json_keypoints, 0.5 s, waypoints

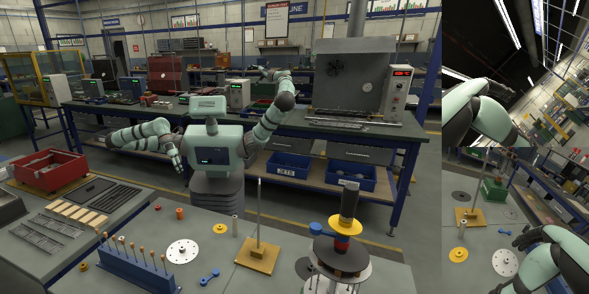R 406 -95 305, -10 26 -96, 94 35 0, 71, tips 13 -4 105, 20 78 105, 5 82 105. L -152 208 615, -38 -78 -50, 25 43 -87, 81, tips 13 10 103, 18 -89 104, 3 -90 105. Base. Camera 1367 261 812, -91 -15 -39, -15 99 -4
{"right": {"points": [417.9, -126.1, 420.2, 363.5, -111.2, 304.9, 448.8, -79.3, 304.8], "thumb": [12.9, -3.6, 104.6], "index": [19.9, 78.3, 105.5], "middle": [5.3, 81.9, 105.3]}, "left": {"points": [-106.6, 301.8, 674.3, -139.9, 230.0, 571.0, -165.1, 186.7, 658.3], "thumb": [12.8, 10.3, 103.3], "index": [17.8, -89.0, 104.3], "middle": [3.4, -89.5, 105.2]}, "base": [0.0, 0.0, 0.000]}

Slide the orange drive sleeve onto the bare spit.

{"right": {"points": [431.6, -144.6, 315.4, 385.7, -140.5, 200.2, 432.8, -98.4, 200.3], "thumb": [12.9, 13.6, 104.1], "index": [19.9, 67.1, 105.3], "middle": [5.3, 67.1, 104.9]}, "left": {"points": [-106.2, 300.6, 674.5, -139.6, 228.7, 571.2, -164.8, 185.4, 658.5], "thumb": [12.7, 10.3, 103.3]}}
